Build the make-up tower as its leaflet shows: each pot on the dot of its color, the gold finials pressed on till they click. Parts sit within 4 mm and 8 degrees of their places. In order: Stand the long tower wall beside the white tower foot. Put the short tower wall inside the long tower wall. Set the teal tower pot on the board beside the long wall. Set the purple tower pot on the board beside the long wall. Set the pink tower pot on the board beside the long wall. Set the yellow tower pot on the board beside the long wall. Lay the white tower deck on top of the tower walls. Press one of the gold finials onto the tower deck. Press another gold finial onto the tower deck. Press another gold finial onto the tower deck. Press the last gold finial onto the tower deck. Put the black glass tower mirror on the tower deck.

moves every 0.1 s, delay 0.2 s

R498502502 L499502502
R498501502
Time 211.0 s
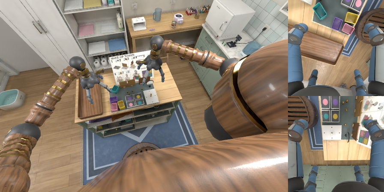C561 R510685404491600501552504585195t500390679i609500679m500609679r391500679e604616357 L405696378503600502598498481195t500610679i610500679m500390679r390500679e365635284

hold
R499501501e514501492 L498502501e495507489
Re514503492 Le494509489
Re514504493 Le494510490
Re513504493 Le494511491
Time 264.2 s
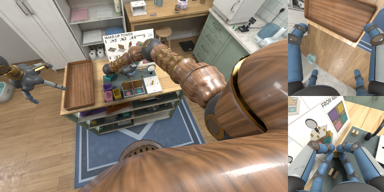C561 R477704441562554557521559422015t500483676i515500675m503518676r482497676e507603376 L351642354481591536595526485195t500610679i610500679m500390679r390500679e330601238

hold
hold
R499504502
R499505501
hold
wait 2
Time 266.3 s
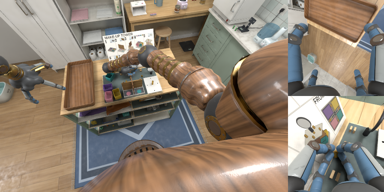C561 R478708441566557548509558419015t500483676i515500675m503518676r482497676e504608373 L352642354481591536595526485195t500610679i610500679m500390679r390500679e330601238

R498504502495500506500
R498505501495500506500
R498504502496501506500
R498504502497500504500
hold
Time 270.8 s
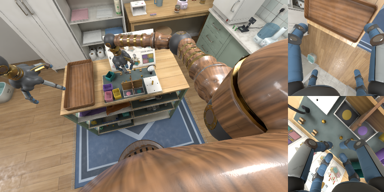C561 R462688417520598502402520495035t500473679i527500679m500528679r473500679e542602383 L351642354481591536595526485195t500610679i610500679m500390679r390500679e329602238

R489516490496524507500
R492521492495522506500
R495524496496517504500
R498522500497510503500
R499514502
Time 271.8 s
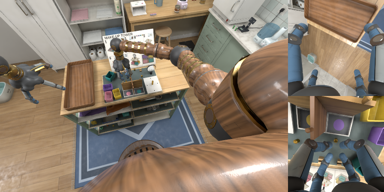C561 R457699411505599488408509539035t500473679i527500679m500528679r473500679e544615378 L351642354481591536595526485195t500610679i610500679m500390679r390500679e329602238

hold
R499501503
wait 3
R500511502
R501520502
R501523502e510505498
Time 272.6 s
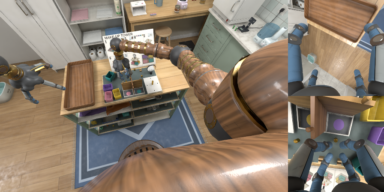C561 R457699411505599488408509539035t500473679i527500679m500528679r473500679e543615378 L351642354481591536595526485195t500610679i610500679m500390679r390500679e329602238

R500521503
R499518503
R499515502
R499509502
hold
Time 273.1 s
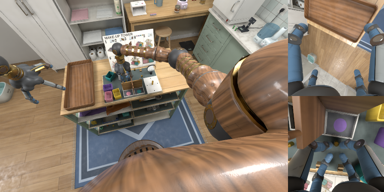C561 R457709411505599488408509539035t500473679i527500679m500528679r473500679e541618376 L351642354481591536595526485195t500610679i610500679m500390679r390500679e329602238

Rt500505500i495500500m500496500r504500500
R500504502
Rt500505500i495500500m500496500r504500500
R500504501t500503500i496500500m500495500r505500500
Rt500502499i496500498m500496499r504500499
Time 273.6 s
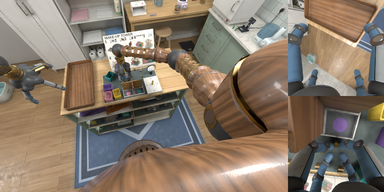C561 R457710412505599489408509539028t500477679i524500679m500524679r475500679e541618376 L351642354481591536595526485195t500610679i610500679m500390679r390500679e329602238

Rt500505498i492500496m500493497r507500497
R500504501t500504497i493499496m500496497r505500497
R500503501t500504498m500496498
R500503501t500502499i497498499m500501500r499500500
R501503501r499500501
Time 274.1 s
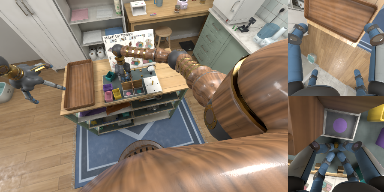C561 R457710411505599488408509539018t500480678i519502677m500518676r482500676e541619376 L351642354481591536595526485195t500610679i610500679m500390679r390500679e329602238

R501503501
hold
hold
hold
R499502503
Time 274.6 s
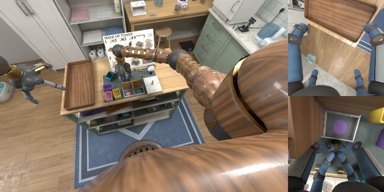C561 R458710410505599488408509539019t500480678i519502677m500519676r482500677e542619376 L351642354481591536595526485195t500610679i610500679m500390679r390500679e329602238

R499501504
R498501506499499500500
R496502509499497500500
R495502512500495500500
R495502513500493500500
R495503513500489500500
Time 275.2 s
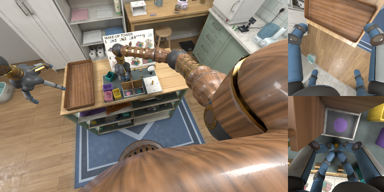C561 R457710412505599487407509536019t500480678i519502678m500519676r482500677e539618376 L351642354481591536595526485195t500610679i610500679m500390679r390500679e329602238

R494503512500487499500
R495503510500488499500
R496504508501490500500m500499500
R498504506t500503499i496498498m500498499r502500499
R499504504i497498499m500499500r501500500
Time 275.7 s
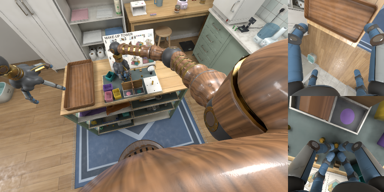C561 R455710417508599489402510516019t500480678i519502678m500519676r482500677e532615377 L351642354481591536595526485195t500610679i610500679m500390679r390500679e330602238

R499504503t500502499i498498499r500501500
Rr499500500
hold
hold
Rt500501500m500501501
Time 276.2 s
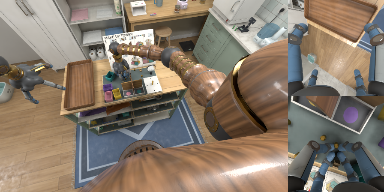C561 R454710418508599490401510514018t500480678i519503677m500518676r482500677e532615377 L351642354481591536595526485195t500610679i610500679m500390679r390500679e329602238

Rt500499500i500497500m500502501r498500501
R499503504t500496501i505497501m500506502r494500502
Rt500495501i506498501m500507502r493500502
R498502504t500493501i509498501m499509502r492500502
R498502504t500495500m499510502r492500502
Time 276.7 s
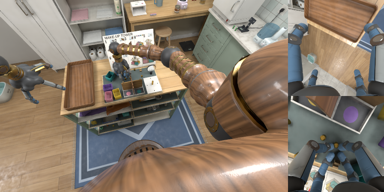C561 R454710418508599490401510514024t500476679i522500678m500521677r479500677e531615377 L351642354481591536595526485195t500610679i610500679m500390679r390500679e329602238

R498502504i503500501m499509502r492500502
Rm500507502
Rm500506501r495501501
Rt500501500m500504501
hold
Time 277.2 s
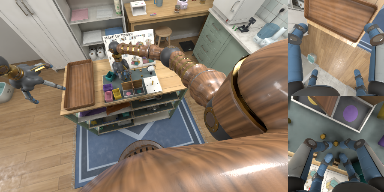C561 R454710419508599490401510514038t500472679i528500679m500529679r471500679e531615377 L351642354481591536595526485195t500610679i610500679m500390679r390500679e329602238

R499498503e519494506
R499488503r498500501
R500480503499501500500t500503500i497500500m500496500r505500500
R499476503499504501500m500494500
R497478504500511503500r506500499
R493481505500518505500t500502499i495500498m500496498r504500498
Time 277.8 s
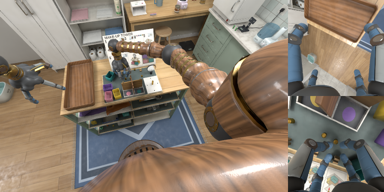C561 R454702419508599490402509515036t500474679i527500679m500530679r471500680e535611379 L351642354481591536595526485195t500610679i610500679m500390679r390500679e330601238

R489485506499522505500t500500501i499500499m500498499r502500499e525499501
R486491507499523505500t500500501r501500500e519500501
R483496508499524506500t500499501i502500501e517504499
R482499507498524506500
R483500507497523506500t500500499
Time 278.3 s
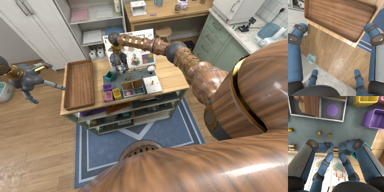C561 R448693420495599489413501550030t500475679i524500678m500525678r476500678e538611379 L351642354481591536595526485195t500610679i610500679m500390679r390500679e329602238

R482501507497523506500
R482500506496523506500
R482496506495522506500e516507497
R485493505496519505500e517505499
R488492504497515504500e518505499
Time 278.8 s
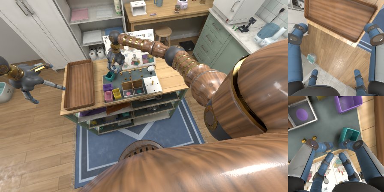C561 R438691423479597489444498583030t500475679i525500679m500525678r476500679e537615377 L351642354481591536595526485195t500610679i610500679m500390679r390500679e329602238

R492497503497510503500
R496505503
R498509502500501501500
hold
R500503503
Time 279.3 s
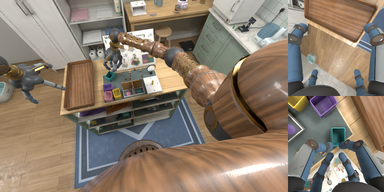C561 R433689423472595489462499593030t500475679i525500679m500525678r476500679e537617377 L351642354481591536595526485195t500610679i610500679m500390679r390500679e329601238

hold
hold
R500513503499500500500
R501524503
R501530503
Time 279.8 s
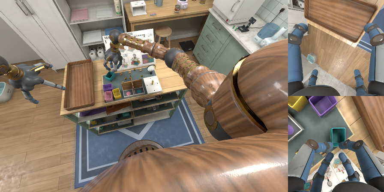C561 R433691423472595490463499593030t500475679i525500679m500525678r476500679e536618376 L351642354481591536595526485195t500610679i610500679m500390679r390500679e329602238

R500530503t500502500i497500499m500498500r502500500
R499525503t500504500i494500499m500496500r505500500e512508496
R500519503t500504500i495500500
R500511503t500504500i496500500m500496500r505500500
Rt500504500i496500500m500496500r505500500
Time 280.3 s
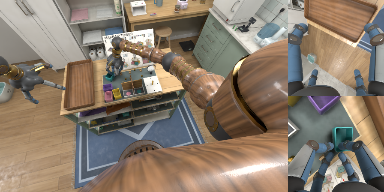C561 R434704423472595489463500593024t500479679i521500679m500522679r479500679e533621373 L351642354481591536595526485195t500610679i610500679m500390679r390500679e329602238

Rt500504500i495500500m500496500r505500500
Rt500504500i495500500m500495500r505500500
Rt500504500i495500500m500495500r505500500
Rt500504500i495500500m500495500r505500500
Rt500505500i497500500m500495500r506500500
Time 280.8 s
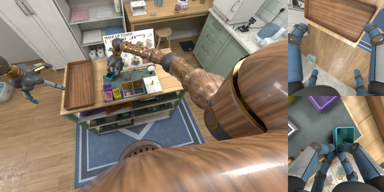C561 R434704423472595489463499593013t500484679i515500679m500517679r485500679e533622373 L351642354481591536595526485195t500610679i610500679m500390679r390500679e329602238

Rt500499500i500500499m500500499r506500500
Rt500503498i494500497m500495497r505500497
Rt500506496i488500493m500490494r509500493
Rt500509495i484500491m500487493r512500491
Rt500507496i487500493m500490495r510500493
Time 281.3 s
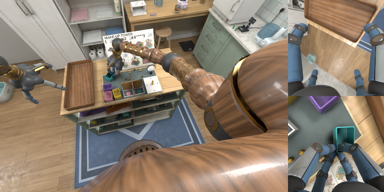C561 R434704423472595489463499593008t500486678i514500680m500514678r489500679e533622373 L351642354481591536595526485195t500610679i610500679m500390679r390500679e329602238

Rt500506497i488500494
hold
hold
R500496502
R502488500500501500500
R508481496500505500500
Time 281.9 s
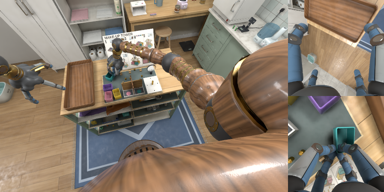C561 R434704423472595489463499593006t500487678i514500679m499513678r489500678e534622373 L351642354481591536595526485195t500610679i610500679m500390679r390500679e329602238

R514476490501509501500
R521471484501514502500e559511493
R525467480501518502500t500508496i486500492m500489494r512500494e561512489
R528468477501521503500t500509495i484500491m500487493r513500493e559517482
R529471476501523504500m500486492r514500492e555521476
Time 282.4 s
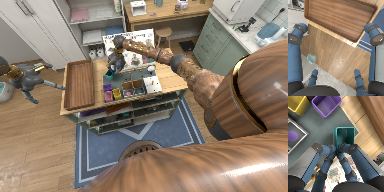C561 R441690417469595497480496598006t500487678i513500679m499513678r489500678e554625371 L351642354481591536595526485195t500610679i610500679m500390679r390500679e330602237

R531472476501524505500e551524470
R533475475500524506500e547526465
R534478475500523507500i484499491r513501492e542527460
R535480475500522507500e538528456
R537483474500520506500e534528453
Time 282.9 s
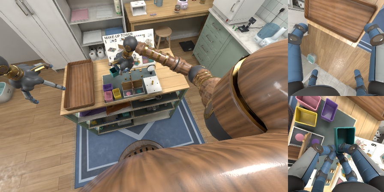C561 R458673403463591516524493597005t500488678i513500679m499513678r490500679e577638356 L351642354481591536595526484195t500610679i610500679m500390679r390500679e329602238

R538486474499517506500e532526451
R539490474499511504500e533519452
R540494474499506502500e534512454
R540500476499503500500e543499461
R539506477e552486468
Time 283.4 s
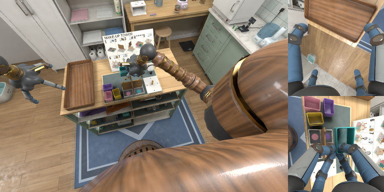C561 R479664388459586529553496585005t500488678i513500679m499513678r490500679e593649332 L351642354481591536595526485195t500610679i610500679m500390679r390500679e329602238

R535513479e548486464
R530519483e539492457
R524524488t499509495r512501493e532494457
R517529492e533487468
R509535496e535476485
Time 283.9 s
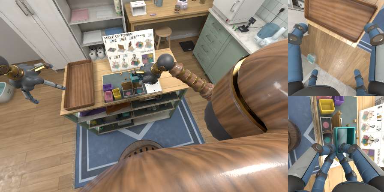C561 R497668376459586530555496584005t500488678i513500679m499513678r490500679e612646314 L351642354481591536595526484195t500610679i610500679m500390679r390500679e329602238

R504541500e533470498
R498544505e526470508
R493543507e514483505
R492535508t499509495e504497496
R492526506t499509495
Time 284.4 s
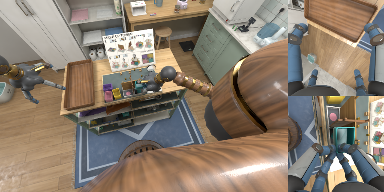C561 R500689375460587529554497584005t500488678i513500679m499513678r489500679e621635318 L351642355481591536595526485195t500610679i610500679m500390679r390500679e329602239

R495515504t499509494
Rt499509494
Rt499509494r511501493
Rt499509495r511501494
Rt499509495
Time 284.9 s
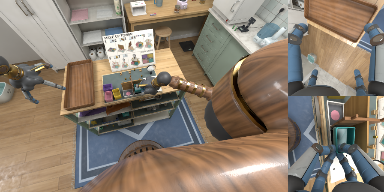C561 R497697376460587529554497584005t500488678i513500679m499513678r490500679e619638319 L351642354481591536595526485195t500610679i610500679m500390679r390500679e329602239

Rt498509495r512501493
R500503502499500499500t498509495
R499505503499500496500t498509495
R499507503499500495500t498509495
R499508502499499497500t498509495
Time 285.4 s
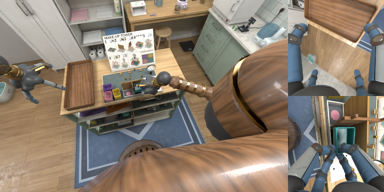C561 R497698377461588528554497584005t500487678i513500679m499512678r489500679e617638320 L351642354481591536595526485195t500610679i610500679m500390679r390500679e329602239

R501507501t498509495
R503504500500500499500t498509495
R503502499t498509495
R503502499t498509495
R502502501498500499500t498509495m500486492
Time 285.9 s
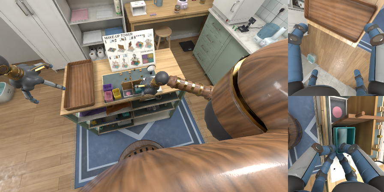C561 R498700376465590527554495584005t500487678i513500679m499512678r489500679e617638321 L351642354481591536595526485195t500610679i610500679m500390679r390500679e329602238

R500502503496500496500t498508496i487499493m501488493r510501495
R498503504496500494500t498506497i489499494m500490494r508501496
R497503505495500494500t499506497i490499495m501491495r510500494
R496503505495500494500t499506496i490499494r511500493
R495503505496500494500t499506496
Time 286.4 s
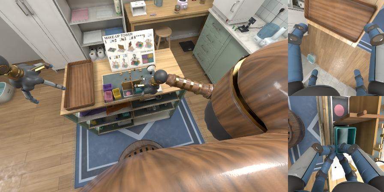C561 R498701376470593523553496584006t500487678i513500679m499512678r489500679e613638327 L351642354481591536595526485195t500610679i610500679m500390679r390500679e329602239

R496503504497500496500t499506496r510500494
Rt499507496i489500494
Rt499507496
Rt499507497
Rt499506497
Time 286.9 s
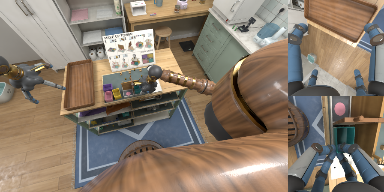C561 R497701377477596517553498585006t500487678i514500679m500512678r490500678e609638332 L351642354481591536595526485195t500610679i610500679m500390679r390500679e329602238

R499502502t499506497
Rt499506496
Rt499506496
R499501501t499506496
Rt499506497
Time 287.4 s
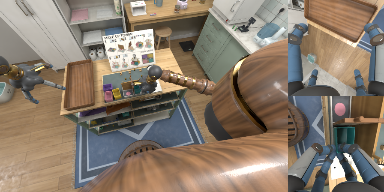C561 R497701377477596517553498585006t500487678i514500679m500512678r490500678e609638333 L351642354481591536595526485195t500610679i610500679m500390679r390500679e329602238

Rt499506497
Rt499506497
Rt499507497
R500504502498500501500t499507497
R500506502497500501500t499505497i491500495m501492495r508500495
R500505502t500502498i497500498m500497498r503500498
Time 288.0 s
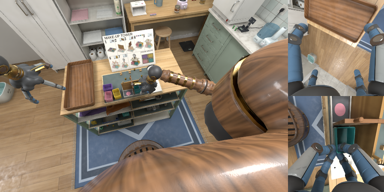C561 R497701377476596517553498585006t500487678i514500679m500512678r490500678e609638332 L351642354481591536595526485195t500610679i610500679m500390679r390500679e329602238

Rt500499500i501500500m500501500r499500500
Rt500498500i501500500m500501500r499500500
Rt500498500i502500500m500502500r498500500
Rt500497500i502500500m500502500r498500500
Ri503500500m500503500r497500500
Ri503500500m500503500
Ri503500500m500502500r497500500
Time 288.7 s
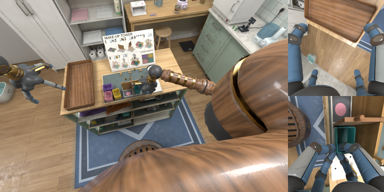C561 R497702377476596515553500585014t500483678i518500679m500516678r486500678e609638332 L351642354481591536595526485195t500610679i610500679m500390679r390500679e329602238

Rt500499500r496500500
Ri500500499m500501501
hold
Rt500499501m500501501r498500501
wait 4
R501502501
hold
hold
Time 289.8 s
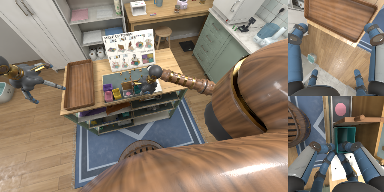C561 R497702377476596515553500585017t500481679i518500678m500518679r481500679e609638332 L351642354481591536595526485195t500610679i610500679m500390679r390500679e329602238

hold
R500490502
R499479502t500498500i503500501m500503500r498500500e512490500
R497475502t500494500i506500501m500506500r494500500
R494474501i506500500
